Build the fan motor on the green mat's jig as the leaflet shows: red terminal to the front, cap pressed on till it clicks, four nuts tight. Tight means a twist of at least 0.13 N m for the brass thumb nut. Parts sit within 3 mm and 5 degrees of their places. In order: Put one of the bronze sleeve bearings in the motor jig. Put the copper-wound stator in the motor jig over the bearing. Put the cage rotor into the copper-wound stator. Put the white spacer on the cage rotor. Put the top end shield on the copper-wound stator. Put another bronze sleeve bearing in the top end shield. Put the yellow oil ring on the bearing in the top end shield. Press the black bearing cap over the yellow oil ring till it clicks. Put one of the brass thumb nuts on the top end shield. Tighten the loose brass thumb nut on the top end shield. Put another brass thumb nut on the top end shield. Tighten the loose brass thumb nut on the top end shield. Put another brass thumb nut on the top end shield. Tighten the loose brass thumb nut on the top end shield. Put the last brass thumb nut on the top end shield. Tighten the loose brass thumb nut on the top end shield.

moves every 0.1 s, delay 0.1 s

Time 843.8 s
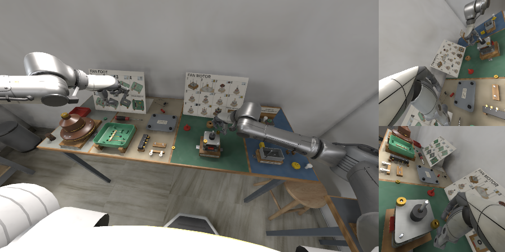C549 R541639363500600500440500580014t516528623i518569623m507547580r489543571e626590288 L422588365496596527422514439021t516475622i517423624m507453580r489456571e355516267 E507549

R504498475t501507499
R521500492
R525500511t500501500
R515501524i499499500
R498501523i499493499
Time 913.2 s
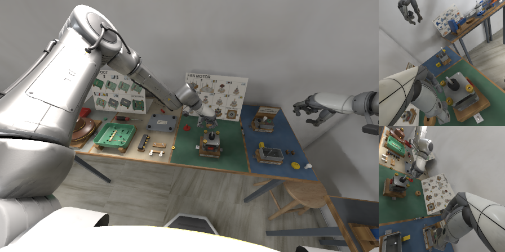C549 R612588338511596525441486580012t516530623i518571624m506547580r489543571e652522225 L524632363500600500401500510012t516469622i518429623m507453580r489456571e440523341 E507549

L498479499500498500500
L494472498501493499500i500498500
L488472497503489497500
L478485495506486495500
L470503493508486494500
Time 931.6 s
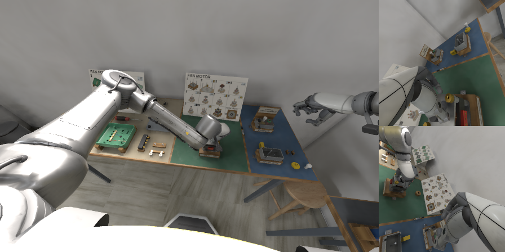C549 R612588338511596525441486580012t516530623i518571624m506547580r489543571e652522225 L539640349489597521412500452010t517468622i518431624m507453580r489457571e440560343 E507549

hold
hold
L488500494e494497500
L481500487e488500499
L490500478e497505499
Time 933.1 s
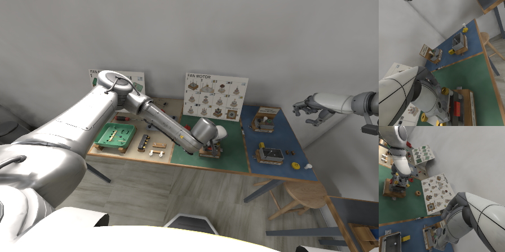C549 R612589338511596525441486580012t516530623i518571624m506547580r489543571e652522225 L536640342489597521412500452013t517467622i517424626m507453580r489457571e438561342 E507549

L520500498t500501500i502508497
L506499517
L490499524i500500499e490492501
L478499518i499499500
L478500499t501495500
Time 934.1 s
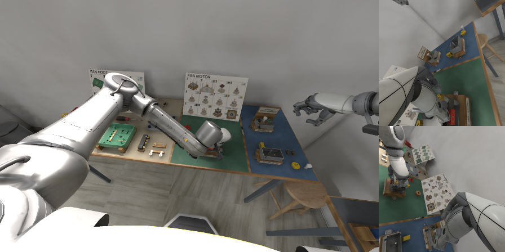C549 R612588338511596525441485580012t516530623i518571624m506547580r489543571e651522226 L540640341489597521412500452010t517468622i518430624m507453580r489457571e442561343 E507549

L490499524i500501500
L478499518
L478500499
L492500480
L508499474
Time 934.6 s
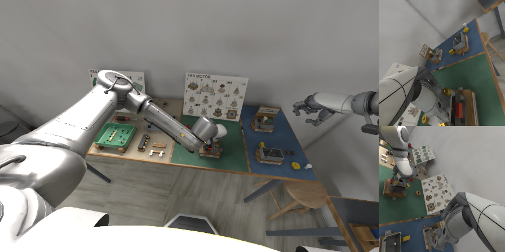C549 R612588338511596525441486580012t516530623i518571624m506547580r489543571e652522225 L535640344489597521412500452011t517468622i518429625m507453580r489457571e436561342 E507549

L519499483e523501501
L520499499i501508497e522497501
L506499517
L490499524i500501500
L478499518i500499501
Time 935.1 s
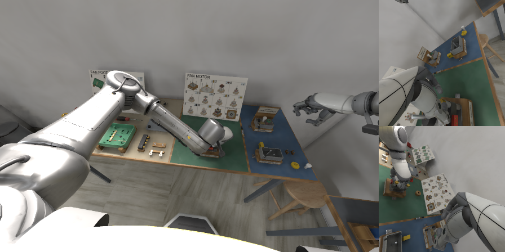C549 R612588338511596526441485580012t516530623i518571624m506547580r489543571e651522226 L539640346488597521412500452013t516471623i518432623m507453580r489457571e440560344 E507549

L478500499
L492500480
L508499473
L519499483e523501501
L520500499i501508497e522497501
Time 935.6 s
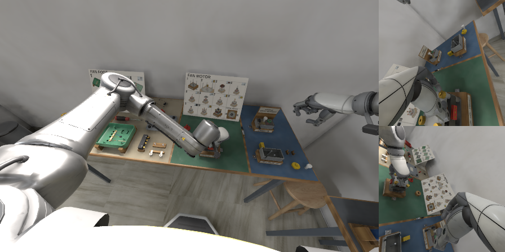C549 R612588338511596525441486580012t516530623i518571624m506547580r489543571e652522225 L538640340489597521412500452011t517468622i518428625m507453580r489457571e441562342 E507549

L506499518
L490499524i500501499
L478499518
L478500499
L492499481i500500501
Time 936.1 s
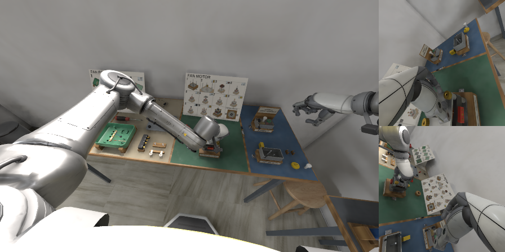C549 R612588338511596525441486580012t516530623i518571624m506547580r489543571e652522225 L535640346489597521412500452010t517468622i518431623m507453580r489457571e436560342 E507549

L508499474
L519500482e523502501
L520500498i501507497e522498501
L506498518
L490499525
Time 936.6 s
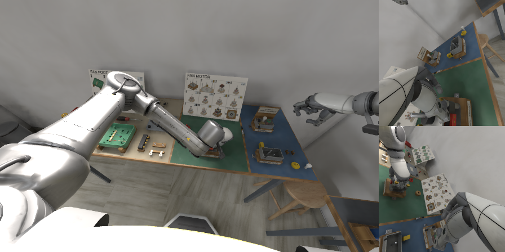C549 R612588338511596526441485580012t516530623i518571624m506547580r489543571e651522226 L541640343488597520412499452012t516470622i518431623m507453580r489457571e442561343 E507549

L478499519
L478500498i500500501
L492499480
L508499474
L519500482e524501501
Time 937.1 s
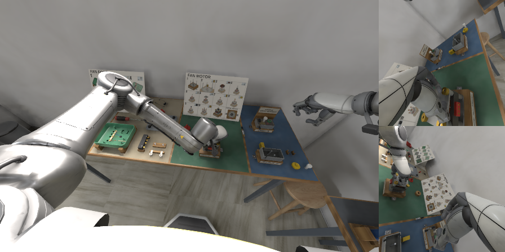C549 R612588338511596525441486580012t516530623i518571624m506547580r489543571e652522225 L536640342489597521412500452013t517468622i517424626m507453580r489457571e438562342 E507549

L520500499i501508497e522497501
L506498518
L491499525i500500499
L487499524i500499500
L494500511
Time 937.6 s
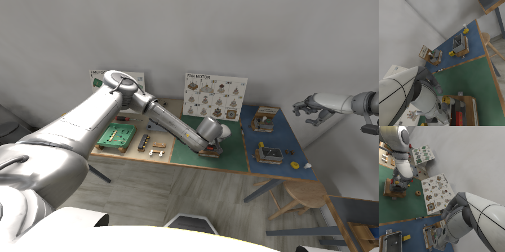C549 R612588338511596525441486580012t516530623i518571624m506547580r489543571e652522226 L538640348489597521412500452011t516469622i518431623m507453580r489457571e439560343 E507549

hold
hold
hold
hold
L488500494
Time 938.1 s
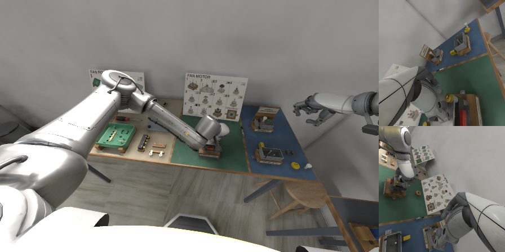C549 R612588338511596525441485580012t516530623i518571624m506547580r489543571e651522226 L538640349489597521412500452010t517468622i518431623m507453580r489457571e439560343 E507549

L482500488
L491499479
L507499474
L520500483e525502501
L521502499i501508498
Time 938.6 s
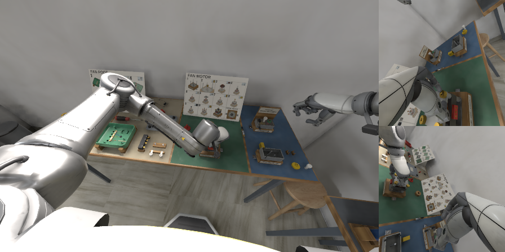C549 R612588338511596525441486580012t516530623i518571624m506547580r489543571e652522225 L538640340489597521412500452011t517468622i518428624m507453580r489457571e441562342 E507549

L507499518
L489499524i500501500
L478498518
L478500499t501495499
L492500480t500499500
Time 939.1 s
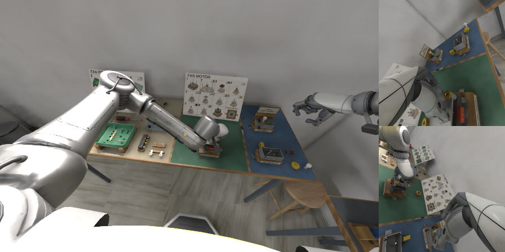C549 R612588338511596525441486580012t516530623i518571624m506547580r489543571e652522225 L535640346489597521412500452009t517468622i518431623m507453580r489457571e436561342 E507549

L508499473e515505500
L520499483e524501501
L520499499
L506499517
L489499524
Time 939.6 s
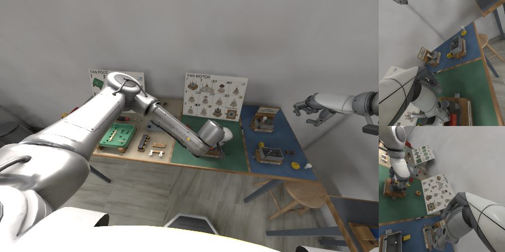C549 R612588338511596526441485580012t516530623i518571624m506547580r489543571e651522226 L541640343488597520412499452013t516471623i518431624m507453580r489457571e442561343 E507549

L478499518
L478500499t501495499
L492499480t500499500
L508499473e516505500
L520499483e524501501
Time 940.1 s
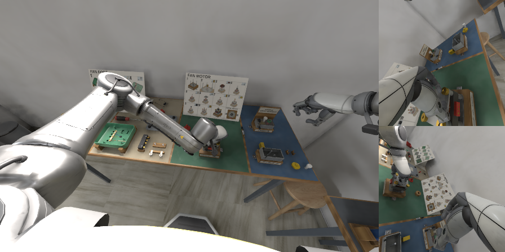C549 R612588338511596525441486580012t516530623i518571624m506547580r489543571e652522225 L536640342489597521412500452013t517468622i517424626m507453580r489457571e438562342 E507549

L520499499i501508497
L506498517
L490499524i500501500
L484499518i500500501
L488500501t501495499
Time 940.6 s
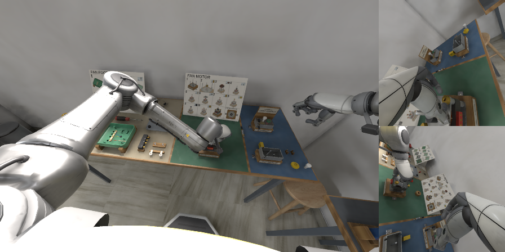C549 R612588338511596525441486580012t516530623i518571624m506547580r489543571e652522226 L538640348489597521412500452011t516469623i518431624m507453580r489457571e439561343 E507549

L496500490t500498500
L502499488
L503499491t500501500
Lt500501500
hold
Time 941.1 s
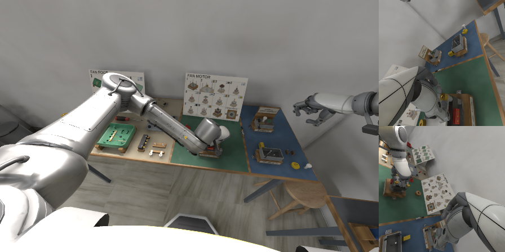C549 R612588338511596525441485580012t516530623i518571624m506547580r489543571e651522226 L538640344489597521412500452010t517468622i518431624m507453580r489457571e439562343 E507549

hold
hold
hold
hold
L500499499
hold
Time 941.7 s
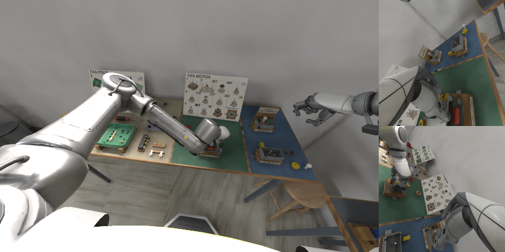C549 R612588338511596525441486580012t516530623i518571624m506547580r489543571e651522226 L538640344489597521412500452010t517468622i518431624m507453580r489457571e439562342 E507549

hold
hold
L499498499500493500500t500502500i500498500
L499496499500487500500e511502500
L499496499500484500500e514502500
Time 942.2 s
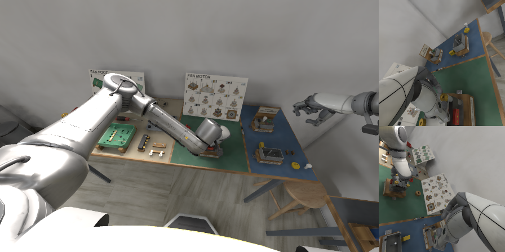C549 R612588338511596525441486580012t516530623i518571624m506547580r489543571e652522225 L538639344487597519417500444012t516469622i518429624m507453580r489457571e441563342 E507549

L499497499501484500500
L499499499501484500500
L499499499500484500500
L500499499500484501500
L499499500501484501500
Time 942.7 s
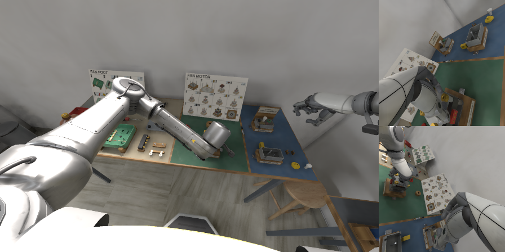C549 R612588338511596525441486580012t516530623i518571624m506547580r489543571e652522226 L538639344482597514436500423012t516470622i518429624m507453580r489457571e447566342 E507549

L500499499501484500500e516505498
L499500499500484500500
L500501499500484500500
L499502500501485501500
L499502499501490501500
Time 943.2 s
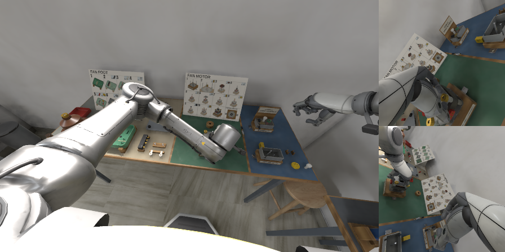C549 R612588338511596525441486580012t516530623i518571624m506547580r489543571e651522226 L537640344478597509461500408012t516470622i518429624m507453580r489457571e454570340 E507549

hold
L499499499500500500500
hold
hold
hold
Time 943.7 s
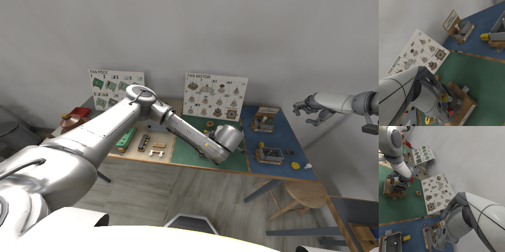C549 R612588338511596525441486580012t516530623i518571624m506547580r489543571e651522226 L537640344477597508464500407012t516470622i518429624m507453580r489457571e455571340 E507549

Lt500498500i500503500
Lt501495500i500506500
Lt501495500
Lt501495500i501506500
Lt500499500i500502499
Lt501491497i502510495m500500499r500500498
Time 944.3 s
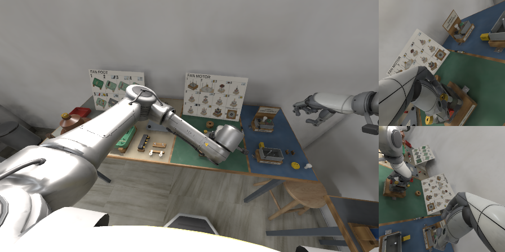C549 R612588338511596525441486580012t516530623i518571624m506547580r489543571e651522226 L538640344477597509464500407006t517465623i518434625m507453580r489457571e455571340 E507549

Lt502482492i504519489m500500496r500500497
Lt502475489i505524485r500500497
Lt502477490i503523486m500500497r500500497
Lt502477491m500500497r500500497
Lt502476490i503522487m500500497r500500497
Lt503476490m500500497r500500497
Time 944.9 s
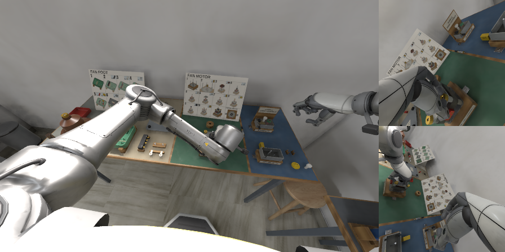C549 R612588338511596525441486580012t516530623i518571624m506547580r489543571e651522225 L538640344477597508464500407003t517464622i520436623m507453574r489457566e455571340 E507549

Lt503476490m500500497r500499497
L499500499500501500500t503476489m500500497r500499497
L499500499500507500500t503476489m500500497
L499500498500515500500t503476489m500499497r500499498
L499500498500519499500t503476490e486489504
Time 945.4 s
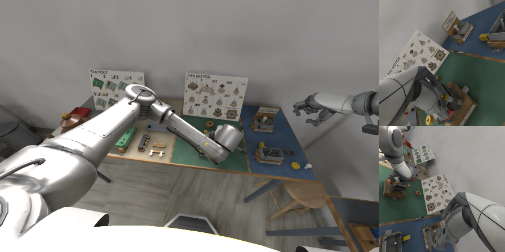C549 R612588338511596525441486580012t516530623i518571624m506547580r489543571e651522226 L538640344478597510458499409003t517463622i520436623m507453569r489456562e453570341 E507549

L499500499500519499500t503477489m500499499r500498499
L499500499500519500500t503477489
L498500499500520500500t503476489
L498500499500520500500t503476489
L498500499500519500500t503477489
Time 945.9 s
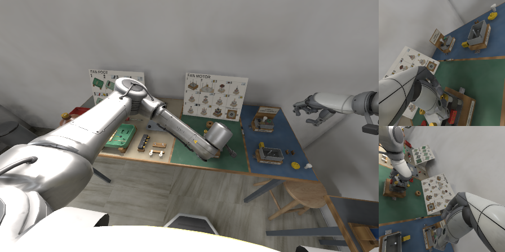C549 R612588338511596525441485580012t516530623i518571624m506547580r489543571e651522226 L538639344483597517429500429003t517463622i519436623m507452568r489453560e445565342 E507549

L498500499500519500500t503477489e485489502
L498500499500520499500t503477490i504522488
L498500499500520500500t503476490
L498501499500520500500t503477490
L498501499500520500500t503477489
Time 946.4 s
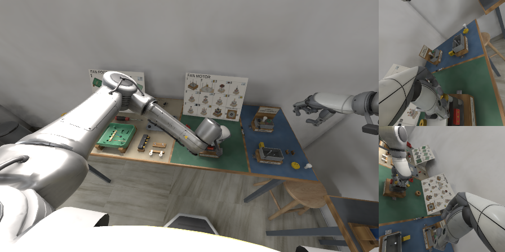C549 R612588338511596525441485580012t516530623i518571624m506547580r489543571e652522226 L538639344489597522410500457003t517463622i519436623m507452568r489453560e438559343 E507549

L498502499499519500500t503477489i505522487
L498502499499519500500t503477489e494486501
L498502499499520500500t503477490
L498502499500520500500t503478490
L499502499500520500500t503478490
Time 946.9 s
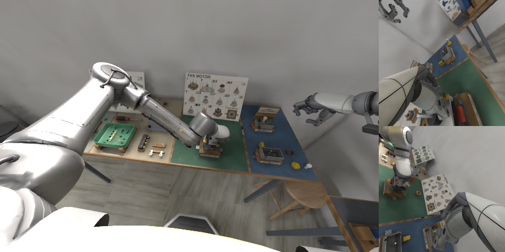C549 R612588338511596525441486580012t516530623i518571624m506547580r489543571e652522225 L538639344498597524400500490003t518462622i518435624m507452568r489453560e435552343 E507549

L499503498500520500500t503478490
L499503498500518500500t503478490
L499503498499512501500t503478490
Lt503478490
Lt503478490
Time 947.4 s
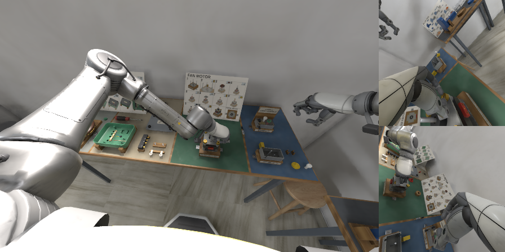C549 R612588338511596525441486580012t516530623i518571624m506547580r489543571e652522225 L539639344504597523402500517003t518462621i518436624m507452568r489453560e437544343 E507549

Lt503478490
Lt503478490
Lt503478490
L499499499500500500500t503478490
Lt503478490
Lt503478490
Lt503478490
Lt502481492i504520489
Lt501492497i502509496
Lt500501500i500499500
hold
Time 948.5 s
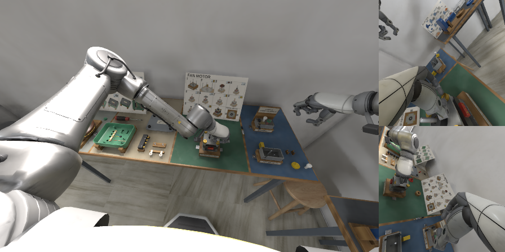C549 R612588338511596525441486580012t516530623i518571624m506547580r489543571e652522225 L538639344504597523401500517003t518462622i519436624m507452568r489453560e436544343 E507549

Lt500501500
Lt500502500i500498500
Lt499503500i499497500
Lt499505500i499494500m500501502r500501502
Lm500501506r500502505
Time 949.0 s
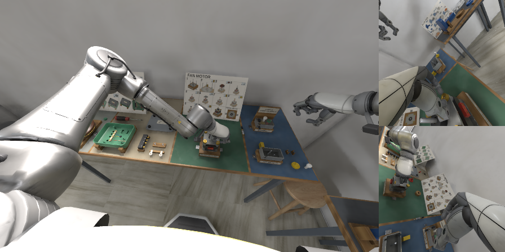C549 R612588338511596525441486580012t516530623i518571624m506547580r489543571e651522225 L538639344504597523402500517008t517466622i518431624m507452568r489454561e436544343 E507549

Li500498500m500502508r500501506
Lm500501508r500501506
Lm499500506r500501505
Lr500501504
Lt500501501
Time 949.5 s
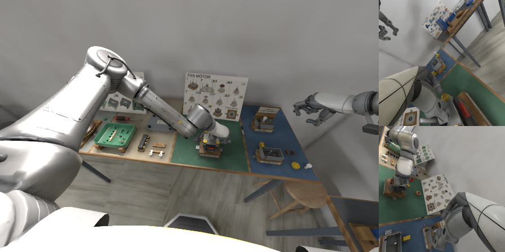C549 R612588338511596525441486580012t516530623i518571624m506547580r489543571e651522225 L538639344504597523402500517011t517469622i518429624m506453579r489456570e437544343 E507549

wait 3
L499498498
L499492498
L499485498
L498483499
L498485499
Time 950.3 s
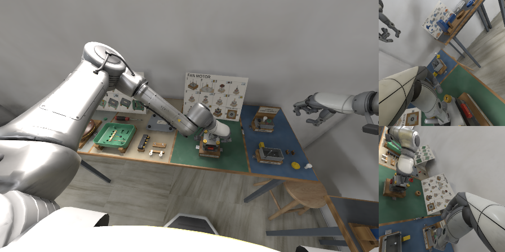C549 R612588338511596525441486580012t516530623i518571624m506547580r489543571e651522225 L538634344504597523402500517012t516469623i518429624m506453579r489456571e436540343 E507549

L499490499
hold
hold
hold
L499489499t500501500i500499500
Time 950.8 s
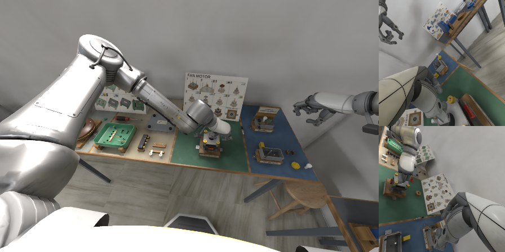C549 R612588338511596525441486580012t516530623i518571624m506547580r489543571e651522225 L538632344504597523402500517012t516469623i518429624m506453579r489456571e436537343 E507549

L498478499t499504500i499496500
L497466499501498499500t499506500i499495500
L493459500500496499500i499496500
L480459502500493497500
L465466504501491494500
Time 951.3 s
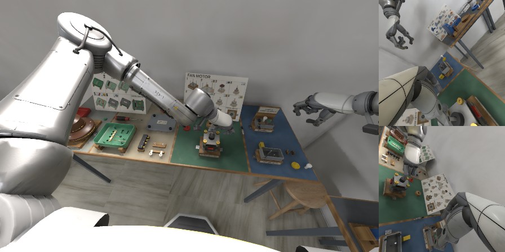C549 R612588338511596525441485580012t516530623i518571624m506547580r489543571e651522225 L535615345505597524401502512020t515475623i517424624m506453580r489456571e430524340 E507549

L452478506501491492500
L446488507501491491500e432517482
L444493507501490492500e433520477
L445493507502490492500e436519471
L446494507502490494500e441514467
